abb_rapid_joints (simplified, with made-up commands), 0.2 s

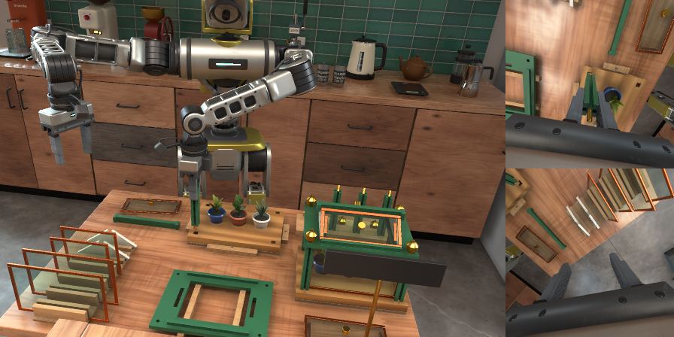R joints 123 71 -121 99 -80 89 -26, 420 -390 282, 0 0 -100, 78 -62 0, 66. L joints 96 -8 -111 76 -78 70 -24, 406 -101 159, 0 0 -100, -97 24 0, 19. Torso joints 481. Base. Camera 1379 -76 735, -88 12 -46, 11 99 5
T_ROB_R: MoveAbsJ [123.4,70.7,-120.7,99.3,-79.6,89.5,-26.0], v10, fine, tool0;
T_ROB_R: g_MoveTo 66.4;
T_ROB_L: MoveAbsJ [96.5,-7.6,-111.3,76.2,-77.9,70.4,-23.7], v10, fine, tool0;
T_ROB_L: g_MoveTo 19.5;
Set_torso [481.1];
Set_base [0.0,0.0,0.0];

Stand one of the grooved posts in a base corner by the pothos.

T_ROB_L: MoveAbsJ [96.3,-7.7,-111.5,76.0,-78.0,70.2,-23.7], v20, fine, tool0;
T_ROB_L: g_MoveTo 0.0;
